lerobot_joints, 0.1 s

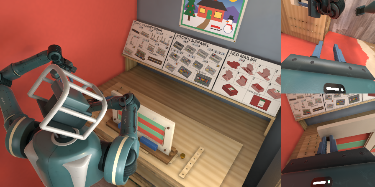R joints 99 -11 -119 80 36 -99 -59, 576 36 258, 89 -38 -24, -39 -92 0, 11. L joints 125 51 -85 108 109 -105 -54, 408 217 449, 25 0 -97, -89 40 -23, 36. Torso joints 431. Base. Camera -464 -414 1154, 77 20 -61, 27 -96 3
{"right_j1.pos": 98.8, "right_j2.pos": -11.4, "right_j3.pos": -118.6, "right_j4.pos": 79.7, "right_j5.pos": 36.3, "right_j6.pos": -99.1, "right_j7.pos": -58.7, "right_grip.pos": 10, "left_j1.pos": 124.6, "left_j2.pos": 50.9, "left_j3.pos": -84.9, "left_j4.pos": 107.7, "left_j5.pos": 109.3, "left_j6.pos": -105.3, "left_j7.pos": -53.6, "left_grip.pos": 33, "t1.pos": 430.6, "forward.pos": 0.0, "left.pos": 0.0, "turn_left.pos": 0.0}

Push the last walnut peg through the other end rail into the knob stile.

{"right_j1.pos": 98.6, "right_j2.pos": -11.0, "right_j3.pos": -118.8, "right_j4.pos": 78.7, "right_j5.pos": 36.0, "right_j6.pos": -97.9, "right_j7.pos": -59.3, "right_grip.pos": 0, "left_j1.pos": 124.6, "left_j2.pos": 50.9, "left_j3.pos": -84.9, "left_j4.pos": 107.7, "left_j5.pos": 109.2, "left_j6.pos": -105.4, "left_j7.pos": -53.6, "left_grip.pos": 33, "t1.pos": 430.6, "forward.pos": -0.1, "left.pos": -0.2, "turn_left.pos": 0.0}
